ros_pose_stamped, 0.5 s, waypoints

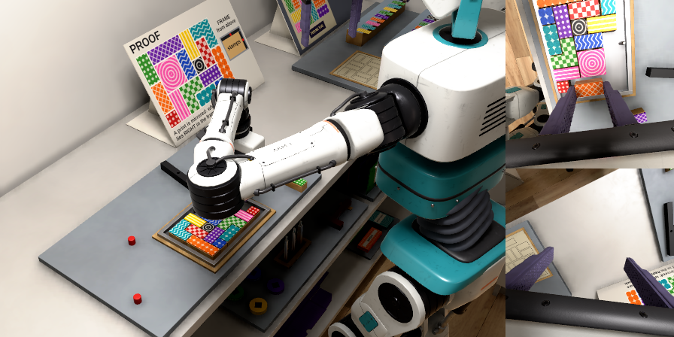R 498 -82 263, 1 1 -100, 26 97 1, 128. L 330 347 79, 0 0 -100, 96 29 0, 48. Base. Camera -518 945 992, 61 -47 -63, -61 -79 0
right_pose: {position: {x: 0.4980, y: -0.0824, z: 0.2630}, orientation: {x: 0.131, y: 0.991, z: 0.004, w: 0.006}}
right_gripper: {position: 0.1280}
left_pose: {position: {x: 0.3296, y: 0.3475, z: 0.0786}, orientation: {x: -0.596, y: -0.803, z: -0.002, w: 0.001}}
left_gripper: {position: 0.0483}
base: {forward: 0.0000, left: 0.0000, turn_left: 0.000}

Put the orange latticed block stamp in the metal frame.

right_pose: {position: {x: 0.4980, y: -0.0823, z: 0.2629}, orientation: {x: 0.132, y: 0.991, z: 0.004, w: 0.006}}
left_pose: {position: {x: 0.3296, y: 0.3485, z: 0.0511}, orientation: {x: -0.596, y: -0.803, z: -0.001, w: -0.002}}
left_gripper: {position: 0.0373}
